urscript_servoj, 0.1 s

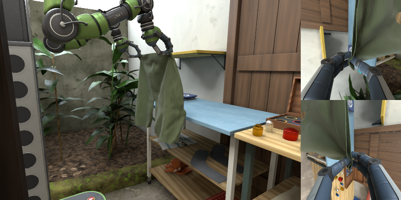R joints -4 -14 132 1 -100 -3, 499 -183 1151, 84 11 -53, 53 7 85, 0, tips 0 -7 146, 12 6 147, -12 4 147. L joints -9 -13 131 0 -100 1, 500 154 1153, 84 -12 -53, -52 8 -85, 0, tips 0 6 147, 12 -6 148, -12 -7 148. Torso joints 834. Base. Camera -25 -926 1073, 49 85 -18, 87 -50 0
servoj([-0.0684, -0.2381, 2.2980, 0.0185, -1.7494, -0.0610]) # right
rq_move(255) # right
set_thumb([0.000, -0.007, 0.146]) # right
set_index([0.012, 0.006, 0.147]) # right
set_middle([-0.012, 0.004, 0.147]) # right
servoj([-0.1647, -0.2291, 2.2918, -0.0067, -1.7438, 0.0191]) # left
rq_move(255) # left
set_thumb([0.000, 0.006, 0.147]) # left
set_index([0.012, -0.006, 0.148]) # left
set_middle([-0.012, -0.007, 0.148]) # left
set_torso([0.834])
set_base([0.000, 0.000, 0.0000])

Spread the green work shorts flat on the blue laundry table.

servoj([-0.0670, -0.2388, 2.2991, 0.0190, -1.7493, -0.0620]) # right
set_thumb([0.000, 0.020, 0.130]) # right
set_index([0.012, -0.015, 0.136]) # right
set_middle([-0.012, -0.018, 0.136]) # right
servoj([-0.1639, -0.2299, 2.2930, -0.0070, -1.7436, 0.0181]) # left
set_thumb([0.000, -0.023, 0.128]) # left
set_index([0.012, 0.016, 0.136]) # left
set_middle([-0.012, 0.015, 0.135]) # left
